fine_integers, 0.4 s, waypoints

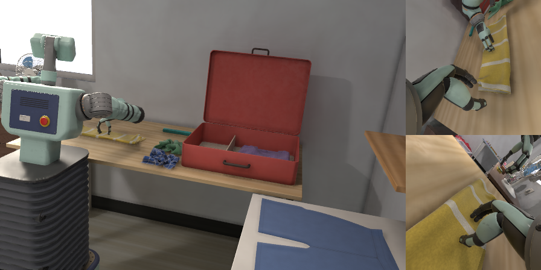R 582 -9 20, 0 0 -100, 4 100 0, 45, tips 12 10 104, 18 68 105, 3 68 105. L 565 248 122, 0 -1 -100, -62 79 -1, 40, tips 12 -13 104, 18 -65 105, 3 -66 105. Base. Camera -1387 -1005 748, 93 19 -31, 22 -97 8
58225,-878,1965,-667,-31364,-7,4503,1227,1043,10440,1772,6808,10514,321,6803,10516,56539,24818,12200,10271,-29671,102,3953,1244,-1332,10438,1768,-6538,10517,326,-6552,10525,0,0,0

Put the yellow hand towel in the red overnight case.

58314,-1066,2044,-678,-31373,11,4554,1236,1053,10442,1765,6751,10516,323,6826,10522,56533,24801,12205,10272,-29676,96,3992,1256,-1305,10438,1765,-6579,10519,331,-6510,10519,0,7,2
